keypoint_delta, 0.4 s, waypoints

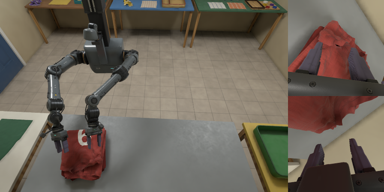R -511 975 383, 20 68 -71, 88 -43 -17, 53. L -320 975 414, 4 67 -74, -79 -43 -43, 53. Base. Camera 1937, 0 76 65, 100 0 0

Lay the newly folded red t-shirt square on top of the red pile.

R502491508494488488498516512 L496493507490515513510489491 B500500500
